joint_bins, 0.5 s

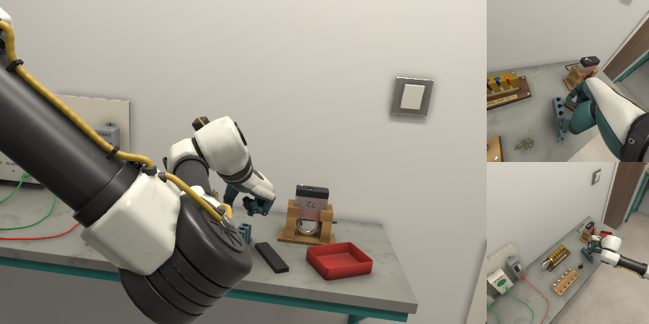R joints -5 48 105 18 -65 78, 452 -490 92, 27 18 -95, 56 -83 0, 26, tips 15 18 124, 15 75 125, 7 43 74, -10 40 66, -21 39 59. Torso joints 432. Base. Camera -321 -466 441, 96 -3 -29, -1 -100 7

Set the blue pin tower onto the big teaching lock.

130 146 123 174 145 49 69 128 128 128 128 128 128 128 128 128 128 128 128 128 128 128 128 128 128 128
